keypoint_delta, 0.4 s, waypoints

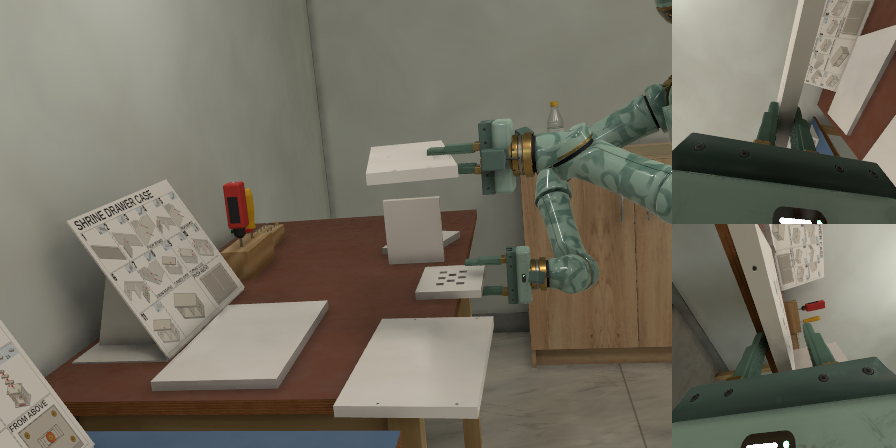R 231 483 1615, -98 -1 22, 1 -100 -1, 50. L 140 182 1267, -95 -1 30, -1 100 -1, 17. Base. Camera 1297, -2 21 98, 99 11 0

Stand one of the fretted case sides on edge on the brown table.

R496499500501502501500502501 L500500500501480500501514500
